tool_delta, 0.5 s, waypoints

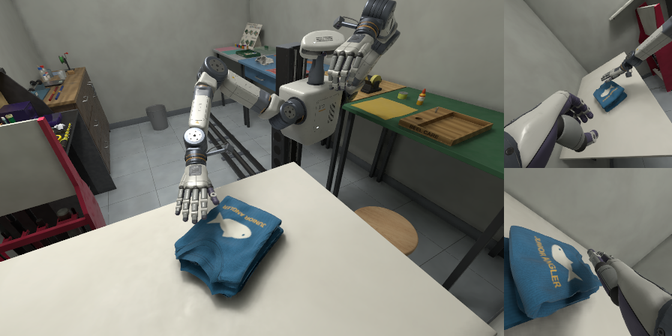R -159 492 480, 2 90 -44, 13 -44 -89, 30, tips 55 104 75, 27 144 96, 5 153 102, -18 145 97, -40 121 88. L 234 219 696, -17 97 -19, 68 25 69, 22, tips 15 -28 124, 21 -66 125, 4 -65 125, -13 -67 121, -28 -68 109. Base. Camera 1362, -3 58 81, 100 5 0

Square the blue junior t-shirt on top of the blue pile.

R536565526500482544501t500500500i500500500m500500500r500500500l499502497 L500500500500500500501t500501500i500499500m500500500r500500500l500501500 B500500500
